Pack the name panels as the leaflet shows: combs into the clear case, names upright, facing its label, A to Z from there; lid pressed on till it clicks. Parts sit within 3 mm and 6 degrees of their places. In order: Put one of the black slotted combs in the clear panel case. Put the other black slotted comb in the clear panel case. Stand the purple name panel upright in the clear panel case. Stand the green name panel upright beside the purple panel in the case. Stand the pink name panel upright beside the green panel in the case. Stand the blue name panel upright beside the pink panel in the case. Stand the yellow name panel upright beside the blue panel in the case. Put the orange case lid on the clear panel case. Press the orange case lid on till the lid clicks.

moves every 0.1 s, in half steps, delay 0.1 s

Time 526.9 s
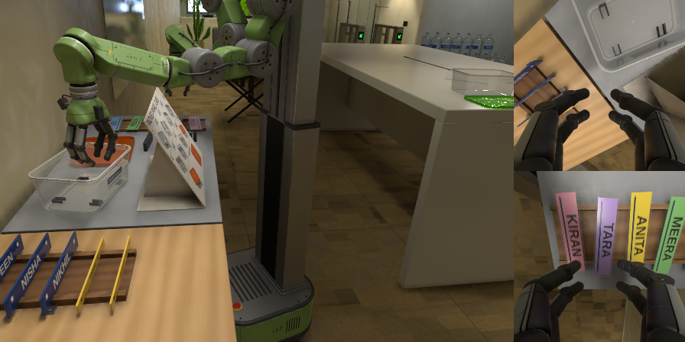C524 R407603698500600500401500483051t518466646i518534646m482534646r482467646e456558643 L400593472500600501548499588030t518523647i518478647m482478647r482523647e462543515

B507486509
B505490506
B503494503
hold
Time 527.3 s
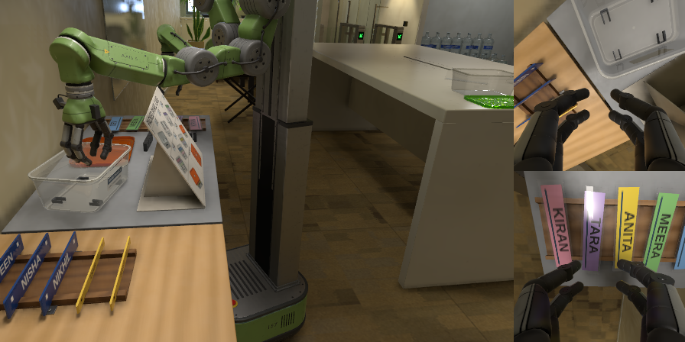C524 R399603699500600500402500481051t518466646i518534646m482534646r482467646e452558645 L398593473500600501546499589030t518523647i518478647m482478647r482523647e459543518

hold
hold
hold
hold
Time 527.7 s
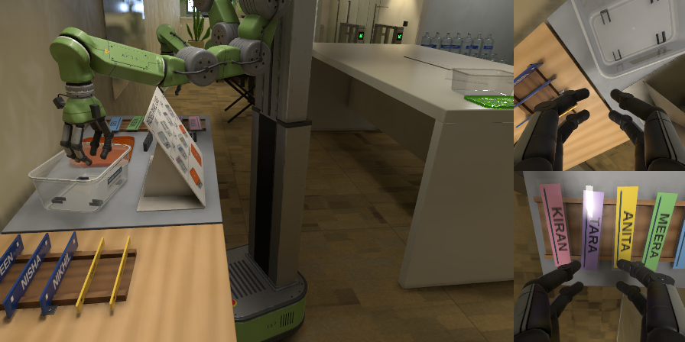C524 R400603699500600500402500481051t518466646i518534646m482534646r482467646e452558645 L398592473500600501545499589030t518523647i518478647m482478647r482523647e459543518

hold
hold
hold
hold
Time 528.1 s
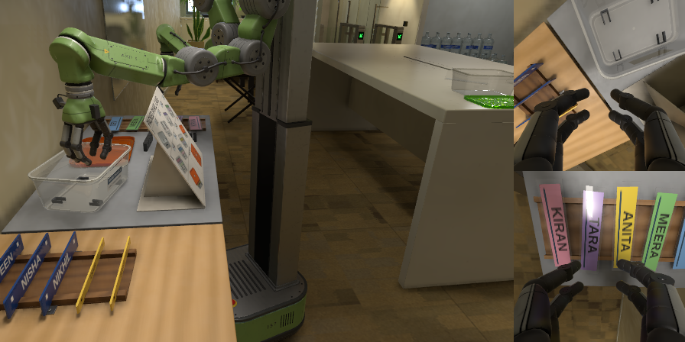C524 R399603699500600500402500481051t518466646i518534646m482534646r482467646e452558645 L398593473500600501546499589030t518523647i518478647m482478647r482523647e459543518

R517494507
R532488516
R554482527
R567478536
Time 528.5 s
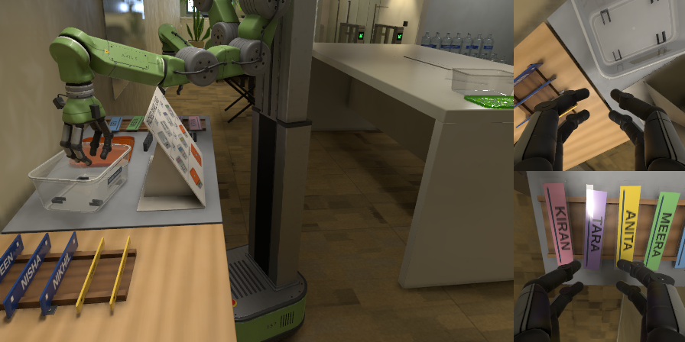C524 R403602701500600500402499481051t518466646i518534646m482534646r482467646e453557645 L398593473500600501545499589030t518523647i518478647m482478647r482523647e459543518

R573476538
R572476535
R560478528
R545482522 L500500504500502500500
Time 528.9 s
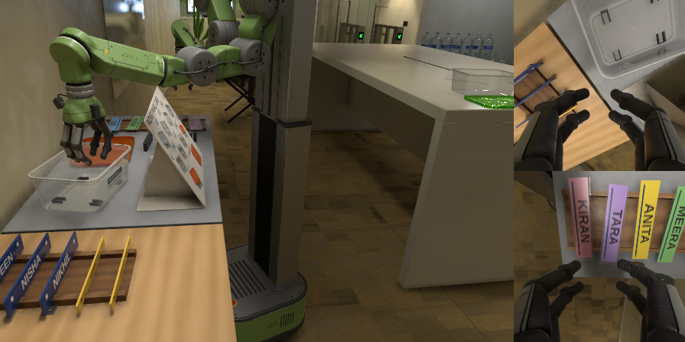C524 R418597709499600500402499481051t518466646i518534646m482534646r482467646e455555645 L398593473500600501545499589030t518523647i518478647m482478647r482523647e459543518

R524492510 L495502522500508500500
R509498504 L487508546501518498500
L478512577501530498500
L472516601501540498500
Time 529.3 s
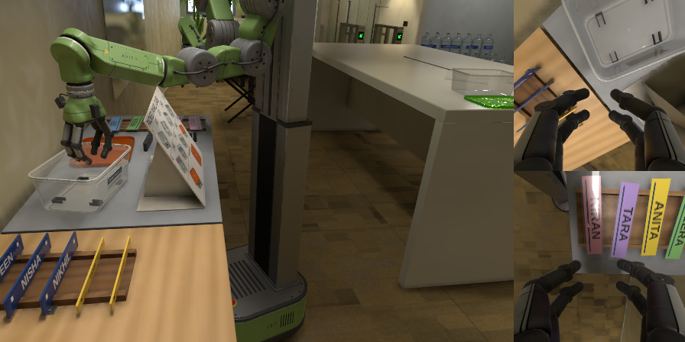C524 R422595710500600500402500481051t518466646i518534646m482534646r482467646e455555645 L396594479501600501553499585030t518523647i518478647m482478647r482523647e459545522

L471518614501544498500
L471516614503544497500
L473518613503544497500e493516547
R503498499e500500500 L476516612503544499500e494520545
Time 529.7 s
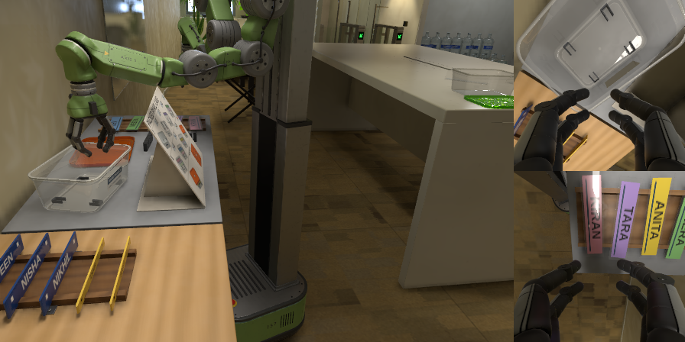C524 R422596711500600500402500481051t518466646i518534646m482534646r482467646e455555645 L389597502503600501576497564030t518523647i518478647m482478647r482523647e457548532

Re500502500 L480518613503544499500e497512527
L481512614503544499500
L485514616502544501500
L489512617502544501500
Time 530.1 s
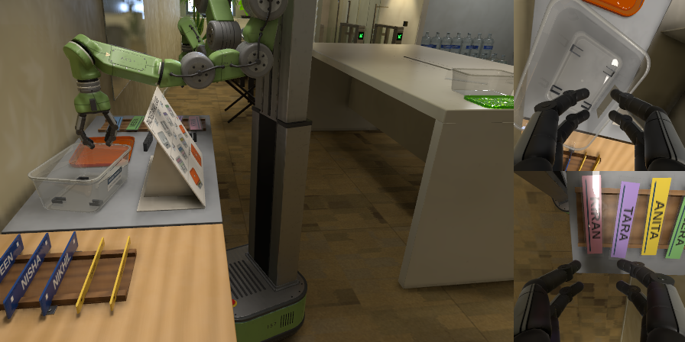C524 R422595711500600500402500481051t518466646i518534646m482534646r482467646e455555645 L384601525504600501593496537030t518523647i518478647m482478647r482523647e457550542

L491512616502544501500
L494510615504542502500
L498510615504542502500
L503508615502544501500
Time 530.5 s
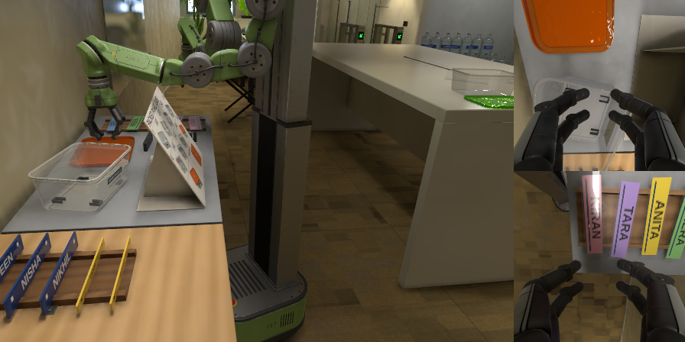C524 R422596711500600500402500481051t518466646i518534646m482534646r482467646e455555645 L382603550504600500600496507030t518523647i518478647m482478647r482523647e456551551

L507508616502544501500
L511508616504544502500
L520510615504544502500
L525510613502544501500
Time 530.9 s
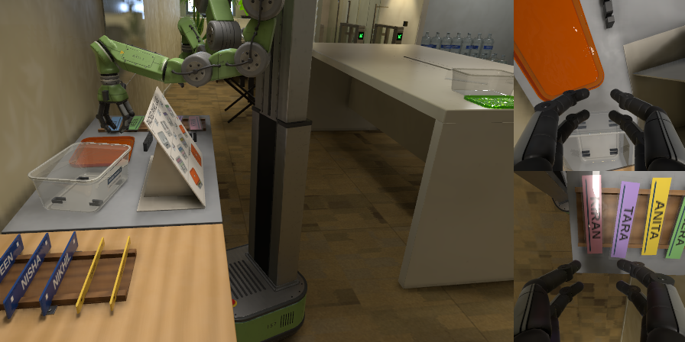C524 R422596711500600500402500481051t518466646i518534646m482534646r482467646e455555645 L383605574503600500597497475030t518523647i518478647m482478647r482523647e457552561

L533512610502544501500
L541512607502544501500
L552514603502544501500
L559518600502544501500
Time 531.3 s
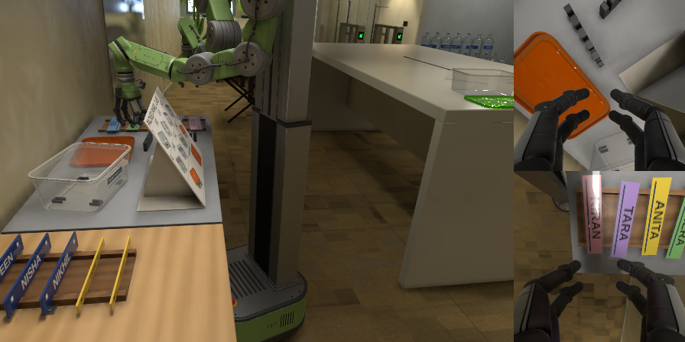C524 R422596711500600500402500481051t518466646i518534646m482534646r482467646e455555645 L389608597503600499584497446030t518523647i518478647m482478647r482523647e460554570

L569520593502546501500
L577520585504546502500
L583522579504546502500
L588524575502546501500
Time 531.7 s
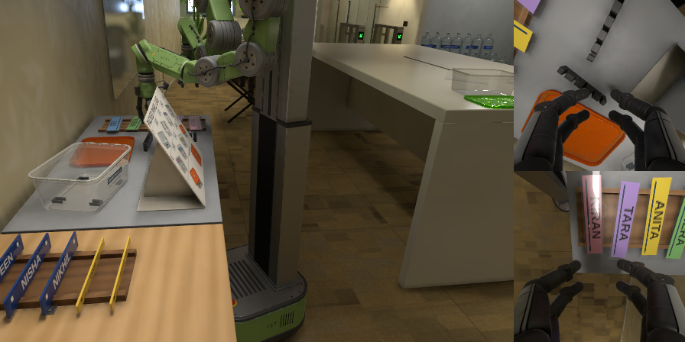C524 R422596711500600500402500481051t518466646i518534646m482534646r482467646e455555645 L403612616501600500563499422030t518523647i518478647m482478647r482523647e468558575

L589528567502548501500
L586532559502548501500
L564538538502538501500
L537538520500522500500
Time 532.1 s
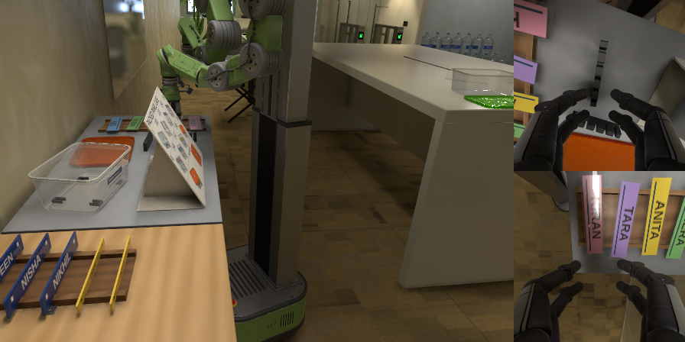C524 R422596711500600500402500481051t518466646i518534646m482534646r482467646e455555645 L420619630500600500533500406030t518523647i518478647m482478647r482523647e477562577

L515534506
L504524502
L501514498
L501504498
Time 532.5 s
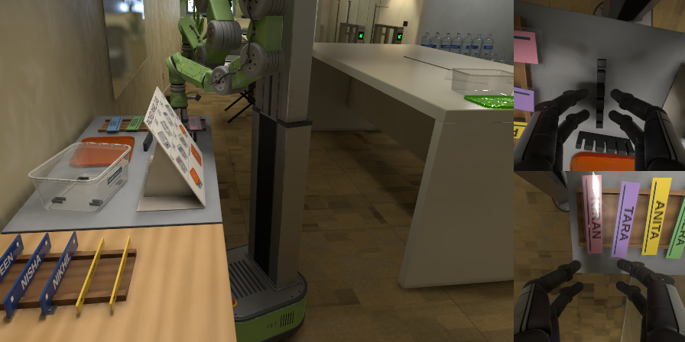C524 R422596711500600500402500481051t518466646i518534646m482534646r482467646e455555645 L423625631500600499527499404030t518523647i518478647m482478647r482523647e478564577

L501500498502500501500
hold
hold
hold
